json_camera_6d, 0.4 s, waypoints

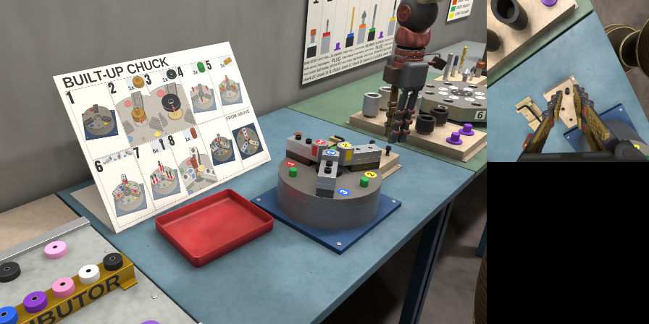R 366 -73 1025, -1 89 46, 24 45 -86, 24. Camera 507, 1 -88 -47
{"arm": {"position": [0.366, -0.073, 1.025], "rotation": [0.970, -0.102, 0.221, 0.243, 0.453, -0.858], "gripper": 0.024}}

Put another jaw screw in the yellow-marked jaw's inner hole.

{"arm": {"position": [0.367, -0.050, 1.040], "rotation": [0.969, -0.104, 0.224, 0.246, 0.457, -0.855], "gripper": 0.024}}
